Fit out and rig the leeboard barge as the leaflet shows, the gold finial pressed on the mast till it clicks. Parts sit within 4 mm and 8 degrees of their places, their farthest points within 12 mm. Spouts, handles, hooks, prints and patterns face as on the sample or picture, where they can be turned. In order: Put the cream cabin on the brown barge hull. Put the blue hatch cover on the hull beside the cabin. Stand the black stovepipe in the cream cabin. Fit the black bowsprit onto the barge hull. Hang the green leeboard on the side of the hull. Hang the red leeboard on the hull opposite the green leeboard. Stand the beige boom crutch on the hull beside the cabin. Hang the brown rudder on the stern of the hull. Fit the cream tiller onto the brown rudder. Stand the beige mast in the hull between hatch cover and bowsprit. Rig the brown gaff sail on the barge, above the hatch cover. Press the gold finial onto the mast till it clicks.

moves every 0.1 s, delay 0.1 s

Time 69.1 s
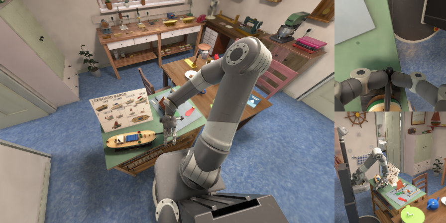C555 R505694340491597478518479404003t500485658i530595676m500511661r470595676e564547331

R498500500
R498500500
R498500499
R498500499
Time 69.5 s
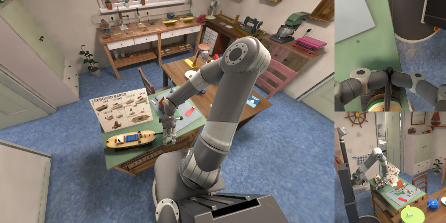C555 R504694340492597478518479404003t500485658i530595676m500511661r470595676e563547331

R497500499
R495499500
R494499499
R494500498
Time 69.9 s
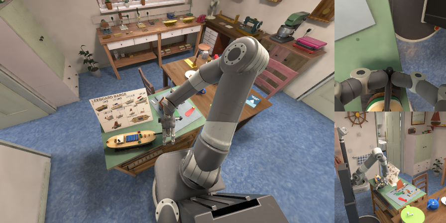C555 R503694340492597478517479404003t500485658i530595676m500511661r470595676e562547331

R493500499
R493500499
R493500498
R493500498
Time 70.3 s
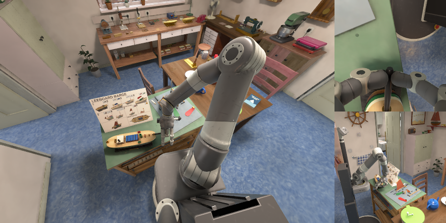C555 R501694339492597478517479404003t500485658i530595676m500511661r470595676e561547332

R493500499
R493500499
R493500499
R493499499
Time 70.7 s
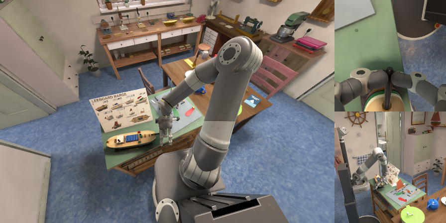C555 R498694339492597478517479404003t500485658i530595676m500511661r470595676e559547333

R493499498
R492500498
R492500499
R493500499
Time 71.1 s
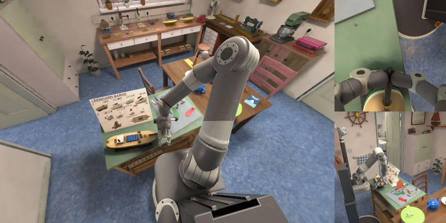C555 R496694338492597478517479404003t500485658i530595676m500511661r470595676e557547334

R494500498
R493500498
R493499499
R493499498
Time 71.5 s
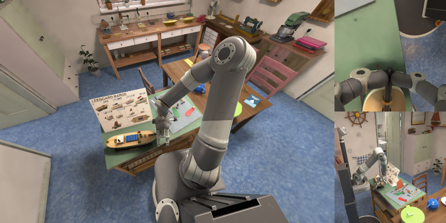C555 R493694338492597478517479404003t500485658i530595676m500511661r470595676e556548335

R493500498
R493500498
R493500498
R493500498
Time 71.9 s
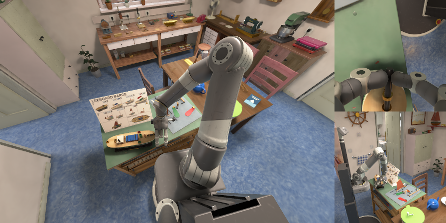C555 R491694337492597478517479404003t500485658i530595676m500511661r470595676e554548335

R493500498
R493499498
R494499498
hold
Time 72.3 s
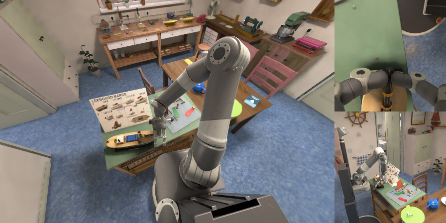C555 R488694337492597478517479404003t500485658i530595676m500511661r470595676e552548336

hold
hold
hold
R500500500
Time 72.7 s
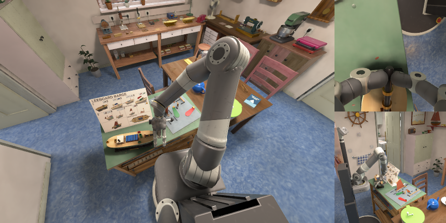C555 R488694337492597478517479404003t500485658i530595676m500511660r470595676e552548336

hold
hold
hold
R500500500
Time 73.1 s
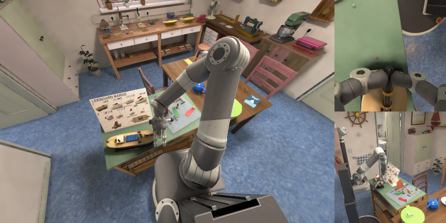C555 R488694337491597478517479404003t500485658i530595676m500511660r470595676e552548336

hold
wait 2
Rt500508495m500488493
R499499499t500502498m500496498
R498499499t500499500m500501500
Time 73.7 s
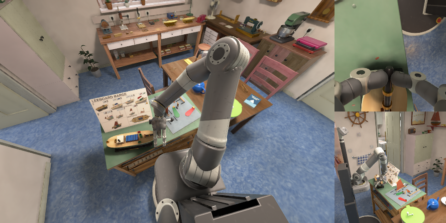C555 R488694337492597478517479404003t500485658i530595676m500511660r470595676e552548336

Rt500497500m500503500
Rt500496500m500504500
Rt500495500i500502499m500506500r500502499
Rt500495500i500515492m500507500r500515492
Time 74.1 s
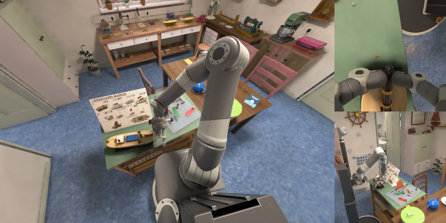C555 R488693337491597478518479404007t500482658i530595676m500513660r470595676e552548336

Rt500497500i500517491m500505500r500517491
Ri500517490r500517490
Ri500516489r500516489
Ri500513490r500513490
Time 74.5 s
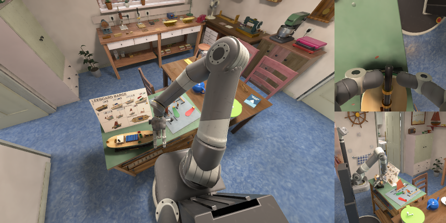C555 R488693337491597478518479404017t500478658i530610668m500519660r470610668e552548336

Ri500510492r500510492
Rt500501500
hold
Ri500501499r500502499
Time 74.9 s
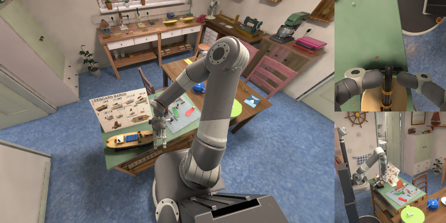C555 R488693337491597478518479404018t500478658i530624658m500519661r470623658e552548336

R500498500
R500492500
R500486500
R500483500r500501499
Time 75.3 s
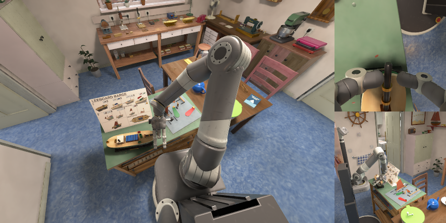C555 R488691337491597478517479404017t500479658i530624657m500519661r470624658e553547335

R501485500
R500492500
hold
R500500500
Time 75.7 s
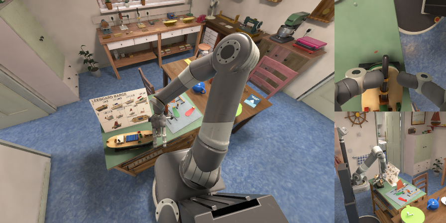C555 R488686337491597478518480404017t500479658i530624657m500519661r470623658e555544331

hold
Rt500499500m500501500
Rt500490509m500510508
Rt500468520m500533519
Rt500446520m500553519
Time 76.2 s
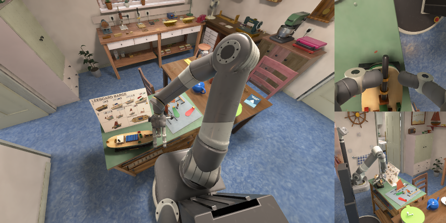C555 R488686337491597478518479404026t500475662i530624657m500524665r470623658e555544331

Rt500441511m500560510
Rt500453500m500542500
Rm500522497
hold
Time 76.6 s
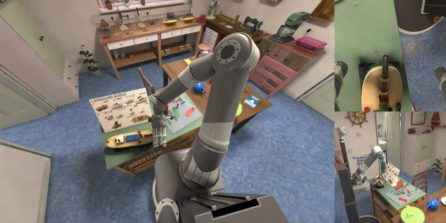C555 R488686337491597478518479404148t500415678i530624657m500586680r470623658e555544331

Rm500503499
R500499500t500503499m500496499
R501495503500503499500t500510499m500488499
R503490506500506497500t500511499
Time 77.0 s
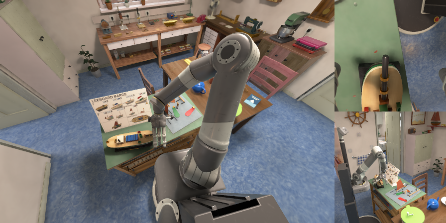C555 R488686337492597478517479404152t500411676i530624657m500587679r470623658e555544331

R505483510499510496500t500511499m500489499
R506476515499514494500t500508500m500488500
R508470519499518492500t500507500m500487500
R509466522499521491500t500506500m500487500
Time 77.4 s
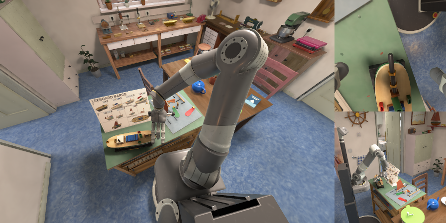C555 R490677342495597478497478403125t500423676i530624657m500572678r470623658e554540325

R510463523498522490500t500506500m500488500
R510463524498523490500t500507500m500487500
R510466525498524490500t500508500m500487501
R511470525497524490500t500509499m500488500
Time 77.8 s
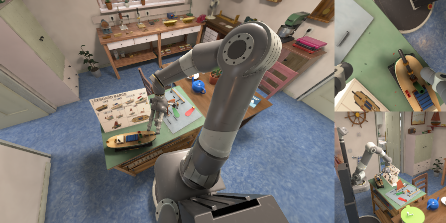C555 R495661353501597477461479410104t500430676i530624657m500557678r470623658e551533316

R511474525496523491500t500510500m500488500
R511479525495523491500t500510500m500488500
R511487525494523491500t500510500m500488500
R512493526493524492500t500510500m500488500
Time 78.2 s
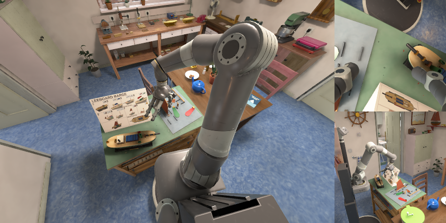C555 R500650364504595469429481432080t500440676i530624657m500543678r470623658e549533317

R512498526493524493500t500510500m500488500
R512500526492524494500t500511500m500488500
R512501526491523494500t500512500m500495500
R513502526491523495500t500512500m500495500
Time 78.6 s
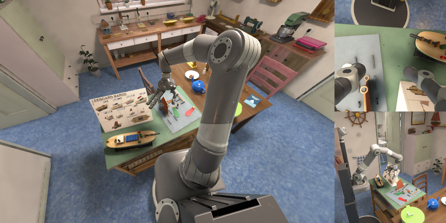C555 R505648375500590457408483465055t500451676i530624657m500529678r470623658e550540327

R513502525491524497500t500512500m500497500
R512503524491524498500t500512500
R513511524491523499500t500512500
R513519525491523501500t500503499m500495499r500501499
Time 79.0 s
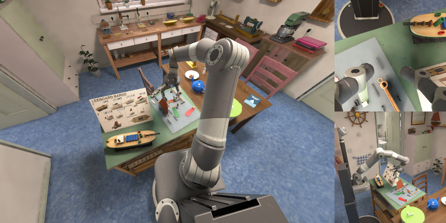C555 R510650386486584447401485503038t500464676i530624657m500526678r470623658e552550338

R513526525491523502500t500509497i500495504m500484494r500498501
R513532524491523503500t500502500i500501500m500499500r500501499
R513537523491523504500t500509498i500497502m500491497r500500499
R513539522492522504500t500501501i500503498m500509503r500505495
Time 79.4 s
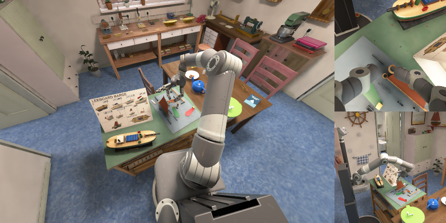C555 R515662397464574444409486540023t500471675i530622659m500517676r470620661e559564348

R512541521493521504500t500501501
R511541520494521504500r500503497
R511542519494521504500t500500501
R511540518494519504500
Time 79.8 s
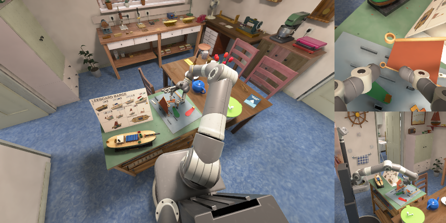C555 R520680406442565450428488568029t500472676i530624658m500524678r470618662e567582355

R509536516495517504500r500503497
R507529513497514503500
R505520509498510502500
R503512506499507501500
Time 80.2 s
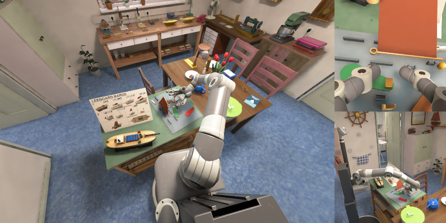C555 R524694413429558460446491584029t500473676i530624658m500525678r470616665e573598358

R501506503r500506495
hold
hold
R500501500r500505496
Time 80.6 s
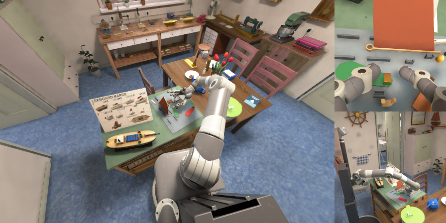C555 R524696414427557463450492586029t500473676i530624658m500525678r470618663e575601358

R499507501r500505496
R499514501r500505496
R499519501r500504496
R499519501r500503497
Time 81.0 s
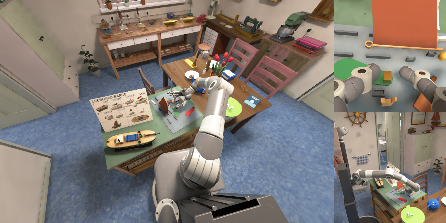C555 R524701414427557463450492586029t500473676i530624658m500525678r470622659e575603359

R499518500
R500515500
R500509499
hold
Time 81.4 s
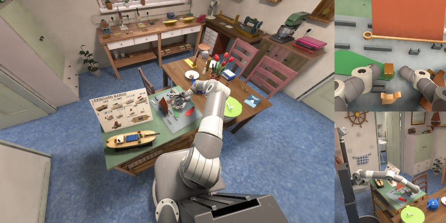C555 R524708414427557463450492586029t500473676i530624658m500525678r470624657e574610360

R500500500
Rt500504500m500496500
Rt500505500m500495500
Rt500505500
Rt500505500m500495500
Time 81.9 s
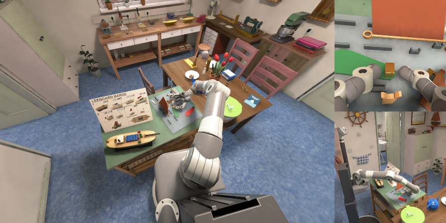C555 R524708415427557463450492586024t500475676i530624658m500522678r470624657e574610360

Rt500505500m500495500
Rt500505500m500495500
Rt500505500m500495500
Rt500501500m500499500
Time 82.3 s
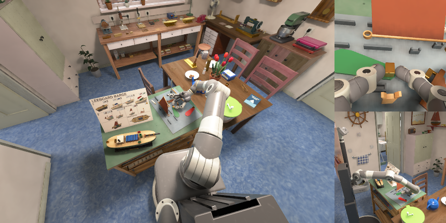C555 R524708415427557463450491586014t500480676i530624658m500517678r470624657e574610360

Rt500504498i500499500m500493497r500498502
Rt500508496i500496503m500486494r500493506
Rt500511495i500492506m500482492
Ri500493506r500492506
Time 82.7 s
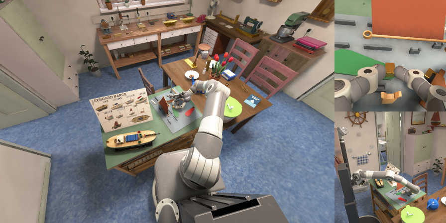C555 R524708415427557463450491586010t500482676i530618663m500515678r470621660e574610360

Rt500511496i500495504r500492506
Ri500497502r500492506
Ri500497502r500492505
R500498500i500497502r500492505
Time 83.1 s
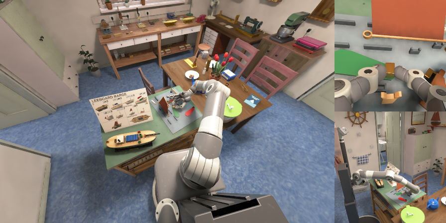C555 R524708415427557463450491586010t500482675i530610669m500515678r470612667e574610360

R500490500i500497502r500492505
R500478500r500492505
R500465500r500492505
R500456500500500501500
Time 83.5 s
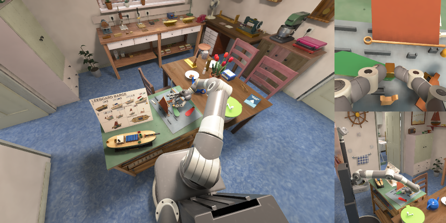C555 R524701414427557464450491586010t500482675i530607671m500515678r470603673e574606359

R500448500
R500443499500500500500
R499441496500501499500
R496444490500503497500e504452478
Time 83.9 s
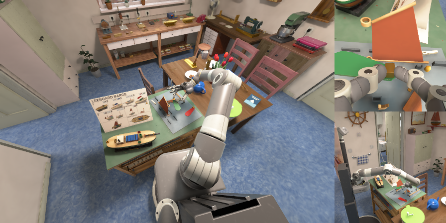C555 R523678414426558465451491587010t500482675i530607671m500515678r470598675e575589355

R493455482500507495500e506447470
R491466475501510493500e500442464
R488473471502512492500
R486481468502513490500
